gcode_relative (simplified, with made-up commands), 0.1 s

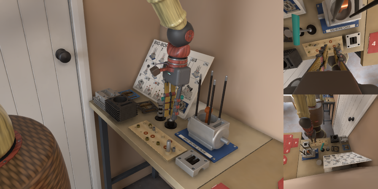R 580 -155 140, -4 2 -100, -44 -90 0, 21. Base. Camera -58 -507 562, 71 54 -44, 61 -79 0

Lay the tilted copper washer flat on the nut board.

G91 G1 X-0.4 Y-0.6 Z-23.6 A-0.2 B-0.5 C2.3 S21.5
